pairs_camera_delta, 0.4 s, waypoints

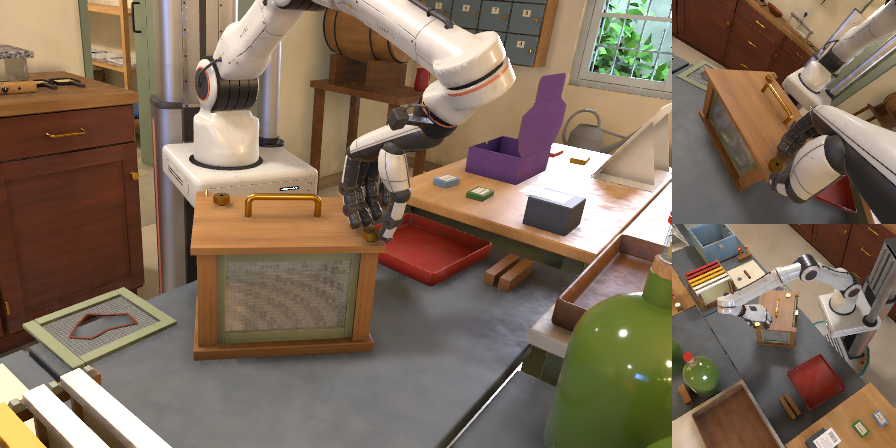R 58 -2 889, -7 92 40, -62 -35 70, 41, tips 21 36 176, 30 98 178, 6 97 178, -18 98 172, -39 101 155. Base. Camera 1282, 8 -92 -38

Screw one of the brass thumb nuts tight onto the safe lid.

position x=-1 y=+1 z=-2 rotation rx=+0.5 ry=-5.3 rz=-2.1 grip=+1 thumb thumb_x=+0 thumb_y=-1 thumb_z=+0 index index_x=+0 index_y=+1 index_z=+0 middle middle_x=+0 middle_y=+1 middle_z=+0 ring ring_x=+0 ring_y=+0 ring_z=+0 little little_x=+0 little_y=+2 little_z=+0 | base forward=+0 left=+0 turn_left=+0.0
